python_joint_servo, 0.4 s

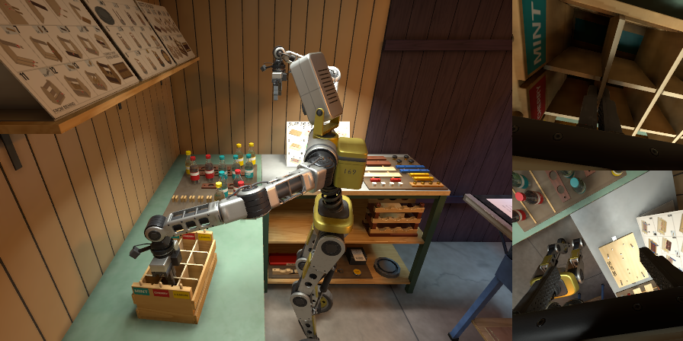R joints 6 138 21 89 -38 111 -164, 302 -356 509, 0 0 -100, 0 -100 0, 110. L joints 92 56 -115 41 -72 80 -10, 477 562 101, -7 -1 -100, 13 -99 0, 4. Torso joints 472. Base. Camera 60 1130 826, 21 -87 -45, -97 -23 0
right.servo_j([0.109, 2.410, 0.365, 1.554, -0.672, 1.930, -2.867])
right.gripper.move(0.110)
left.servo_j([1.610, 0.984, -2.009, 0.722, -1.259, 1.394, -0.174])
left.gripper.move(0.004)
torso.move(0.472)
base.move(0.000, 0.000, 0.000)

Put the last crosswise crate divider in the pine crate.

right.servo_j([0.106, 2.413, 0.367, 1.552, -0.670, 1.930, -2.867])
left.servo_j([1.592, 0.978, -2.004, 0.706, -1.251, 1.383, -0.183])
left.gripper.move(0.000)
